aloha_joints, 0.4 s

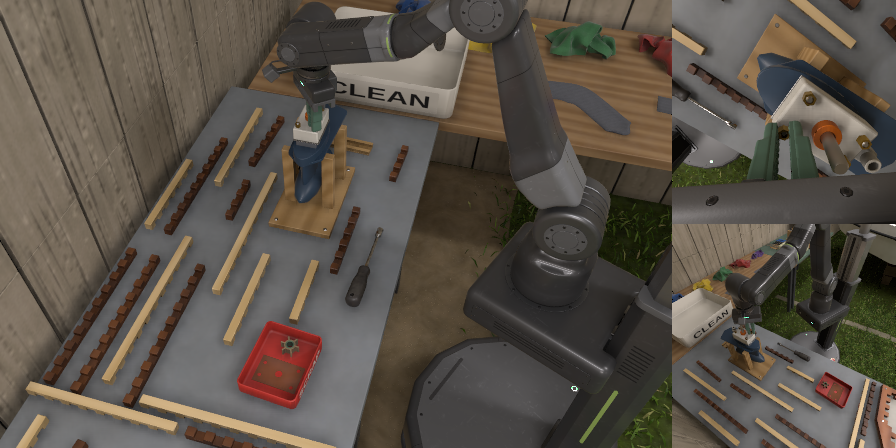R joints -15 37 72 0 71 -48, 602 83 265, 0 1 -100, 90 -44 0, 9. Torso joints 439. Base. Camera -104 866 1115, 43 -52 -74, -77 -64 0
[-0.268, 0.646, 1.254, 0.006, 1.240, -0.846, 0.08, 0.439, 0.000, 0.000, 0.000]

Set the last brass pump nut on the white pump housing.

[-0.268, 0.648, 1.252, 0.005, 1.242, 0.101, 0.00, 0.439, 0.000, 0.000, 0.000]
